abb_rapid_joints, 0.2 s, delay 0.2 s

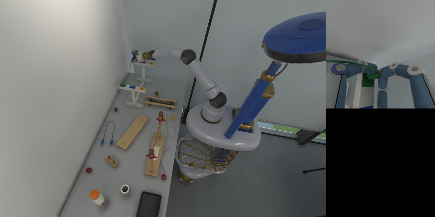R joints 29 48 1 72 0 0 72, 756 -375 240, 76 -41 -50, -32 -91 26, 5, tips 0 -15 133, 6 4 129, -5 8 129. Torso joints 540. Base. Camera 308 847 1175, 8 -62 -78, -98 -19 5
MoveAbsJ [28.8,48.3,0.7,71.8,-0.4,0.0,72.4], vmax, fine, tool0;
g_MoveTo 5.2;
Set_thumb [0.0,-15.5,133.5];
Set_index [5.8,3.9,128.8];
Set_middle [-5.3,7.6,129.3];
Set_torso [539.7];
Set_base [0.0,0.0,0.0];

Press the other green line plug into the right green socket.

MoveAbsJ [28.7,49.9,0.7,71.4,-0.3,-0.9,72.2], vmax, fine, tool0;
g_MoveTo 4.4;
Set_thumb [0.0,4.2,118.1];
Set_index [-13.1,-7.7,111.8];
Set_middle [10.7,-6.4,112.3];
Set_base [0.0,-0.2,0.0];
